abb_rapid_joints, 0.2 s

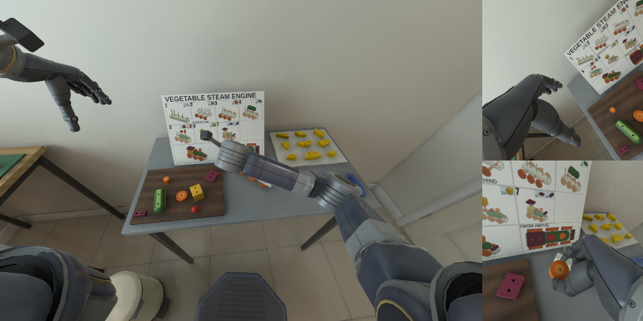R joints 4 62 -71 94 19 -104 106, 509 42 106, 17 26 -95, 85 -53 1, 22, tips 15 20 124, 14 70 125, 7 44 64, -10 41 57, -22 41 52. L joints 73 95 -43 91 84 -102 16, 452 387 358, 0 0 -100, -100 0 0, 96, tips 15 12 123, 21 -106 124, 4 -106 125, -13 -107 122, -28 -104 102. Torso joints 579. Base. Camera 112 5 578, 66 2 -75, 3 -100 0
T_ROB_R: MoveAbsJ [3.9,61.8,-70.8,94.3,18.9,-104.1,106.0], vmax, fine, tool0;
T_ROB_R: g_MoveTo 22.5;
T_ROB_R: Set_thumb [15.1,19.6,124.1];
T_ROB_R: Set_index [14.4,70.4,124.6];
T_ROB_R: Set_middle [6.6,43.8,64.0];
T_ROB_R: Set_ring [-9.8,40.8,57.5];
T_ROB_R: Set_little [-21.7,40.6,52.0];
T_ROB_L: MoveAbsJ [73.5,94.9,-43.0,91.3,84.3,-101.7,16.4], vmax, fine, tool0;
T_ROB_L: g_MoveTo 96.0;
T_ROB_L: Set_thumb [15.1,12.0,123.1];
T_ROB_L: Set_index [21.1,-105.7,124.2];
T_ROB_L: Set_middle [4.0,-106.2,125.3];
T_ROB_L: Set_ring [-12.5,-106.9,121.5];
T_ROB_L: Set_little [-28.1,-104.4,102.2];
Set_torso [579.3];
Set_base [0.0,0.0,0.0];

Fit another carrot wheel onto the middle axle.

T_ROB_R: MoveAbsJ [13.1,60.7,-71.6,99.6,19.9,-102.9,101.6], vmax, fine, tool0;
T_ROB_R: g_MoveTo 7.5;
T_ROB_R: Set_thumb [16.2,38.5,120.1];
T_ROB_R: Set_index [17.1,52.3,120.0];
T_ROB_R: Set_middle [6.6,44.8,62.4];
T_ROB_R: Set_ring [-9.9,41.0,57.3];
T_ROB_R: Set_little [-21.3,40.7,51.8];
T_ROB_L: MoveAbsJ [73.5,95.0,-42.9,91.3,84.3,-101.7,16.4], vmax, fine, tool0;
